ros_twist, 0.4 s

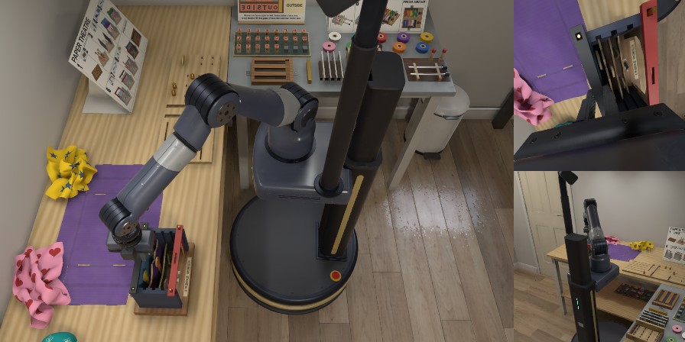R 455 425 176, 2 0 -100, -100 -5 -2, 17. Base. Camera 104 876 1293, 4 -56 -83, -100 -7 0

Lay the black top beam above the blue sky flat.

twist: {linear: {x: 0.001, y: 0.000, z: -0.024}, angular: {x: 0.00, y: 0.00, z: 0.00}}
gripper: {position: 0.000}
cmd_vel: {linear: {x: 0.000, y: 0.000}, angular: {z: 0.000}}
